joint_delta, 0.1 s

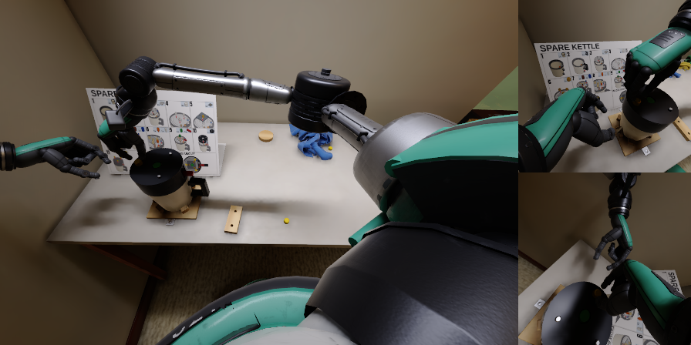R joints 82 23 -79 82 80 -58 -3, 542 50 215, 0 0 -100, 50 87 0, 8, tips 15 31 124, 15 63 126, 6 43 74, -10 40 66, -21 39 59. L joints 75 43 -77 65 127 -59 -18, 573 140 191, -37 -53 -77, -82 57 -1, 20, tips 15 -22 125, 15 -71 125, 6 -43 74, -10 -40 66, -21 -39 60. Torso joints 315. Base. Head -32 48. Camera 92 -42 565, 52 -35 -78, -53 -85 3

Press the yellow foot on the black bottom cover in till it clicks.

R500500500500500500500493t500504500i501494500m500500500r500500500l500500499 L500500500500500500500499i500500500m500500500r500500499l499500500 B500500500
